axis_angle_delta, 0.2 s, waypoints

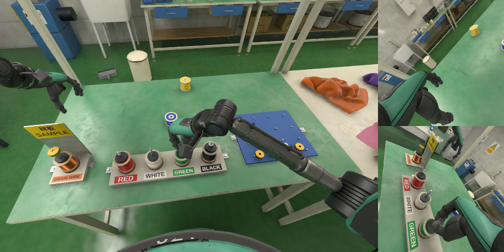R 383 -26 111, 0 1 -100, 70 71 1, 9, tips 15 33 125, 25 56 126, 7 59 125, -10 43 56, -22 42 51. L 585 344 169, 1 0 -100, -96 29 -1, 74, tips 15 -2 125, 23 -91 125, 7 -91 125, -10 -40 66, -22 -39 59. Base. Head -8 49. Camera 95 -10 569, 62 -9 -78, -13 -99 1

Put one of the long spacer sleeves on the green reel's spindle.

right position: 0.0 0.0 -1.2; rotation: -0.73 0.38 -0.57 0.7; gripper: 0.0; thumb: 0.3 1.3 -0.4; index: -0.2 -0.8 -0.3; middle: 0.0 -0.5 -0.2; ring: 0.0 0.0 0.0; little: 0.1 -0.1 0.1
left position: 0.0 0.0 0.0; gripper: 7.4; thumb: 0.0 -0.1 0.0; index: 0.0 0.0 0.0; middle: 0.0 0.0 0.0; ring: 0.0 0.0 0.0; little: 0.0 0.0 0.0
base: 0.0 0.0 0.0
head: -0.1 -0.1
